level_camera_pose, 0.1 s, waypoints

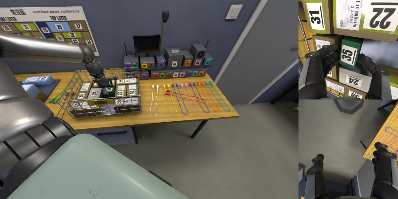R 453 220 113, 0 100 0, -54 0 84, 126, tips 0 -75 145, 23 74 147, 0 74 147, -23 74 147. L -294 524 557, -3 95 30, 11 30 -95, 52, tips 0 36 145, 23 -34 146, 0 -34 147, -23 -34 147. Base. Head 29 49. Camera 615, 0 75 66, 100 0 0
R613555278500600500446500584126t500500500i500500500m500500500r500500500 L426631389497595530511530405052t500500500i500500500m500500500r500500500 B500500500 E500500

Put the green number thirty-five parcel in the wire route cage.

R613555279 L426631392496594534510534407052m500499500r500499500 B500499500 E497500
